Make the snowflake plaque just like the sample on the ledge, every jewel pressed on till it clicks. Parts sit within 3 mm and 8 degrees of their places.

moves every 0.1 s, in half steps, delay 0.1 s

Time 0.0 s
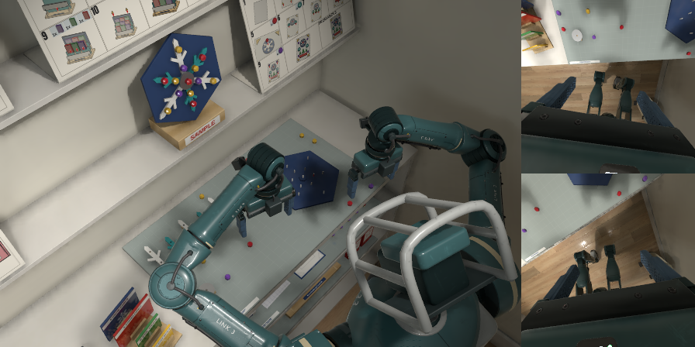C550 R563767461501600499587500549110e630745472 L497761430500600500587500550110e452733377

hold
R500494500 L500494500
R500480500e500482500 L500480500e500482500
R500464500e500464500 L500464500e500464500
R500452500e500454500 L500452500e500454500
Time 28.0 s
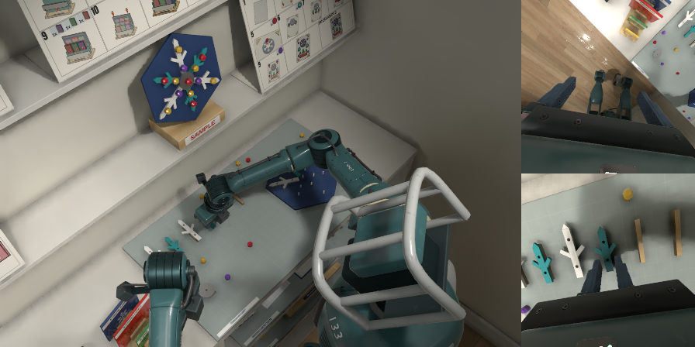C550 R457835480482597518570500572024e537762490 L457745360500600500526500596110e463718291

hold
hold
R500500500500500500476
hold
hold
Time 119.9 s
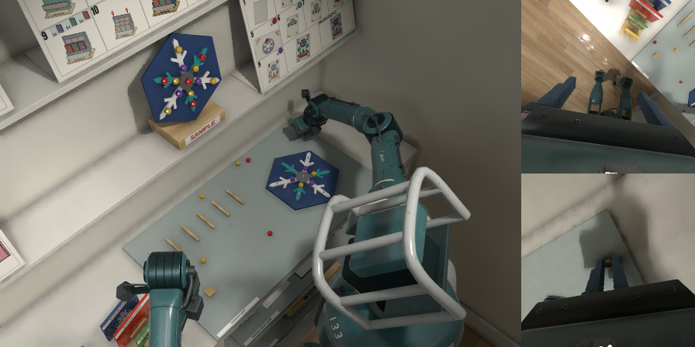C550 R530837572481593532586500551015e574753496 L457745360500600500526500596110e463718291

R499456487500498500500
R494456471500494500500
R487468434500486500500
R480486398500480500500
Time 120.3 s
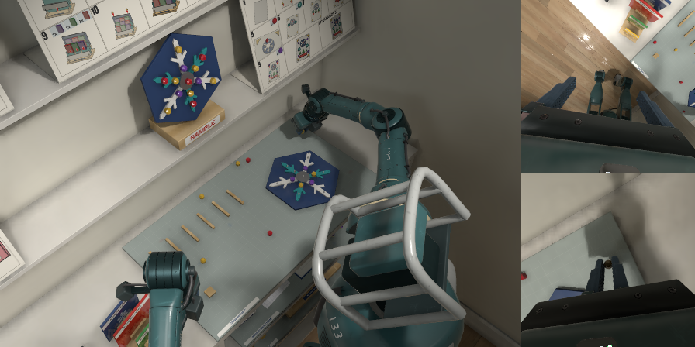C550 R529830570481593532586500552015e580748495 L457745360500600500526500596110e463718291

R475496378500478500500
R474500376498478501500e548474483
R476502389497480499500
R481504409498482501500
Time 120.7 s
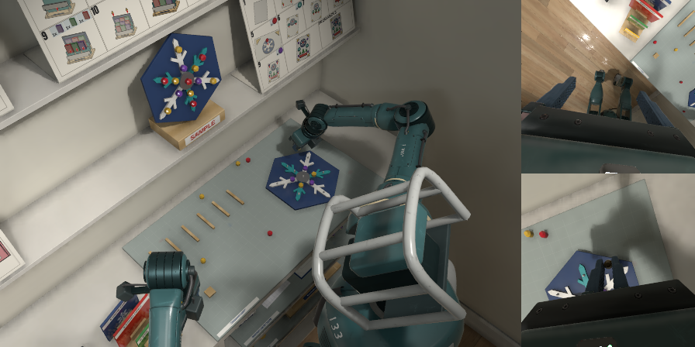C550 R524827546476592529576500565015e592740492 L457745360500600500526500596110e463718291

R488506435500488500500
R494508462500494500500
R496510481497496499500
R499510494
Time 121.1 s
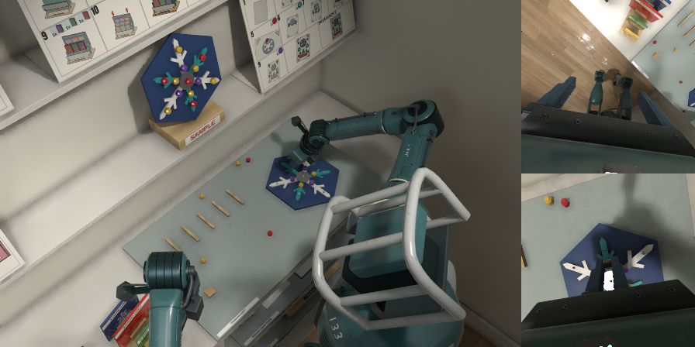C550 R522828531473592527570500571015e595738490 L457745360500600500526500596110e463718291

R499508498
hold
hold
hold
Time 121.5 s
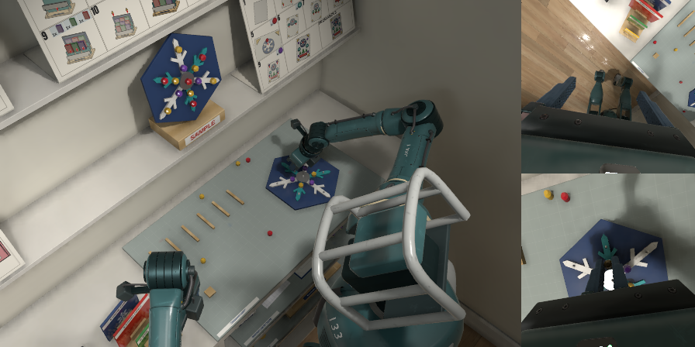C550 R521829530473593525569500572015e595738491 L457745360500600500526500596110e463718291

R500502500
R500506500
R500510500
R498512501
R500512500
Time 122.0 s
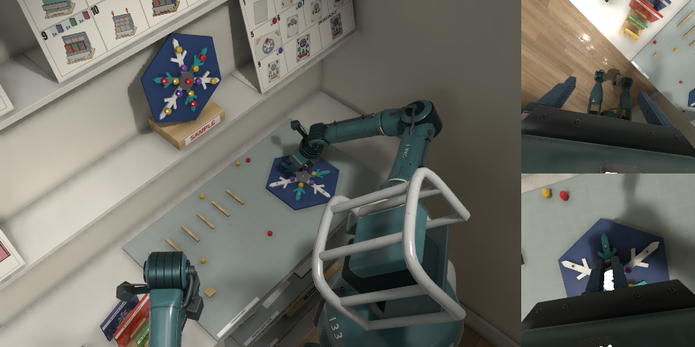C550 R521831530473593525569500572015e594739491 L457745360500600500526500596110e463718291

R500510500
R500510500
R500510500
R500510500
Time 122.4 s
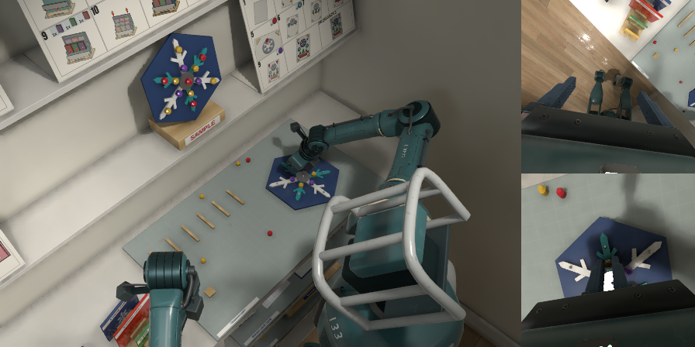C550 R521833530473593525569500572015e593739491 L457745360500600500526500596110e463718291

R500510500
hold
R500504500
R500502500
hold
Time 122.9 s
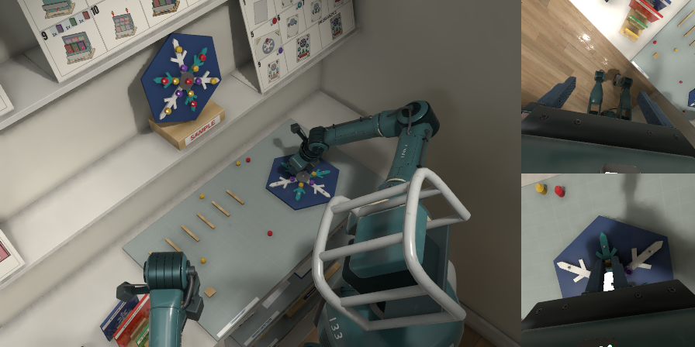C550 R521834530473593526569500572015e593740492 L457745360500600500526500596110e463718291

hold
R500502500500500500514
R500502500500500500506
hold
hold
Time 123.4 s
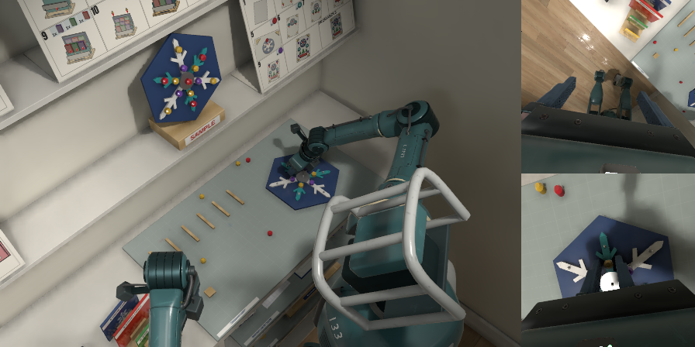C550 R521834530473593525569501572026e593740492 L457745360500600500526500596110e463718291

R500498500
hold
hold
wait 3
R500488500
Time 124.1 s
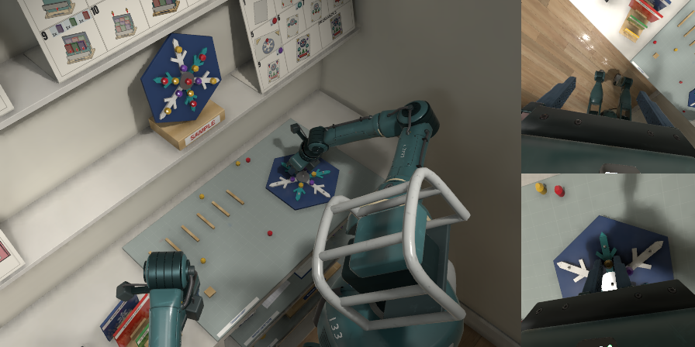C550 R521834530473593525569500572021e593740492 L457745360500600500526500596110e463718291

R500476500
R497470499
R492470502
R464480510504494502500
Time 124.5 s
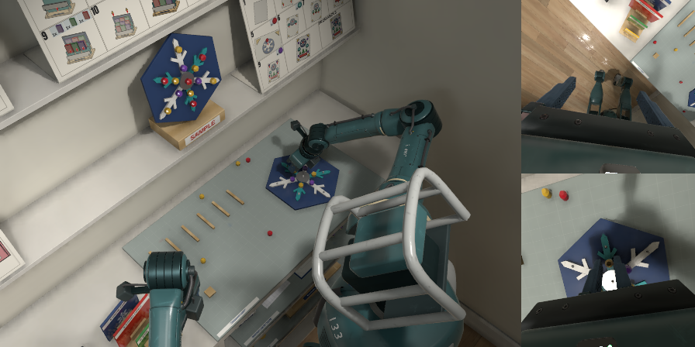C550 R521830530473593526569500572021e594738491 L457745360500600500526500596110e463718291

R433492516505488504511
R400498524506484506500
R380500529507482508500
R371500529508480509500
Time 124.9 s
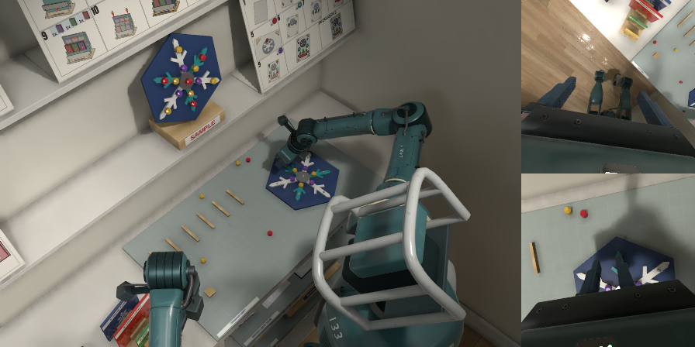C550 R508827533468591526564500577031e588743493 L457745360500600500526500596110e463718291

R376500529508480509500
R394506525505482509500e413536507
R416514519504486507500
R447516513
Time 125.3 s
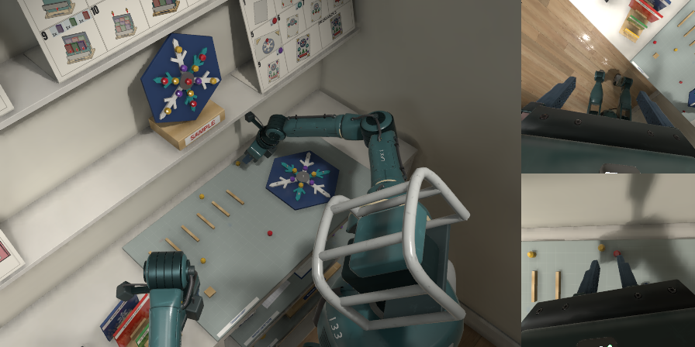C550 R482828539459588524552501585032e569753496 L457745360500600500526500596110e463718291

R476518507504496502500
R493510504
R498506501500500500500
hold
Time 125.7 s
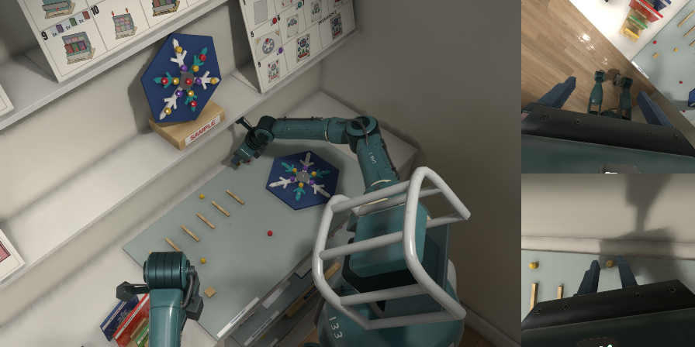C550 R475831541456586524548500588032e562756496 L457745360500600500526500596110e463718290

hold
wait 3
R503500501
hold
hold
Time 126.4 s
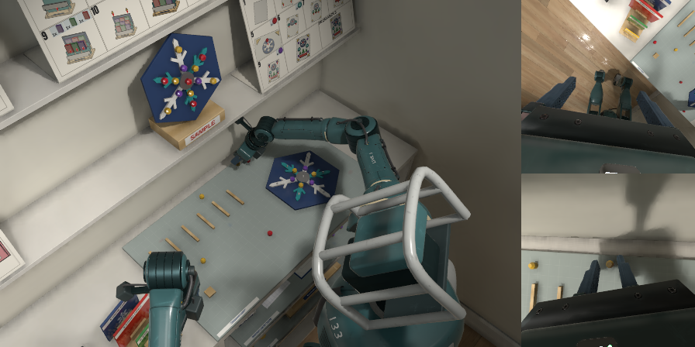C550 R475832541457587524549500587032e562757496 L457745360500600500526500596110e463718290

hold
R500508500
R501516502501500502495
R501522502
R500522500
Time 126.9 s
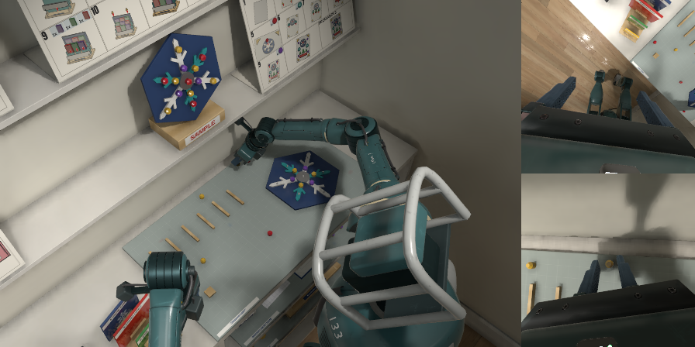C550 R475833541456587524548500587031e562757496 L457745360500600500526500596110e463718290

R500518500
R500512500
hold
hold
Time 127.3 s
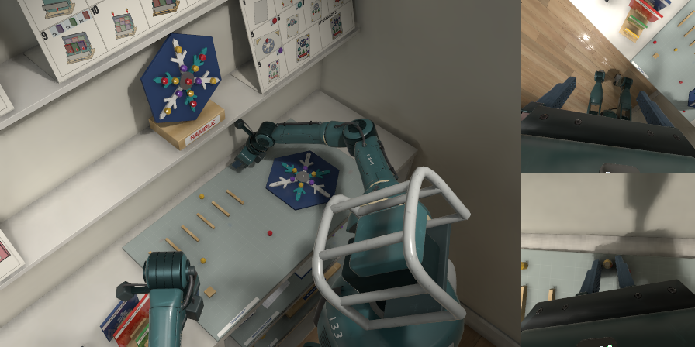C550 R475837541456586524549500587027e560759495 L457745360500600500526500596110e463718291

R500500500500500500473
hold
hold
hold
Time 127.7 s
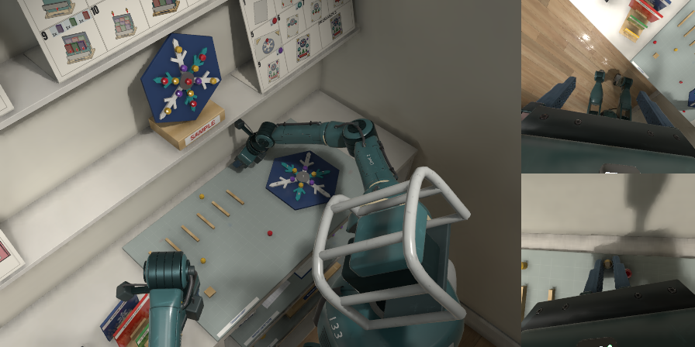C550 R475837541456586524549500587016e560759495 L457745360500600500526500596110e463718290

hold
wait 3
R500484500
R502468499
R509456492500502500500
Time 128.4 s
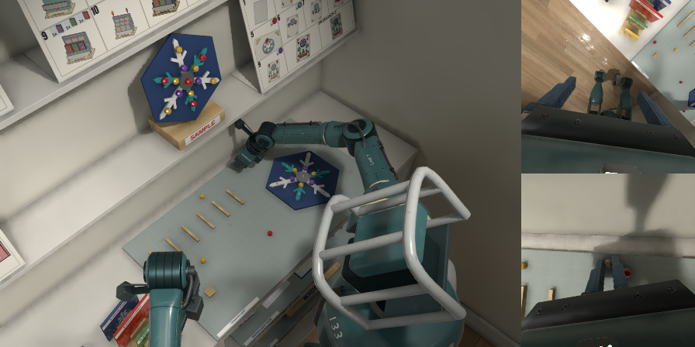C550 R475836541456586524549500587015e561758495 L457745360500600500526500596110e463718290

R525456483500506500500
R550468463500512500500
R576484444500518500500
R591496433498520501500
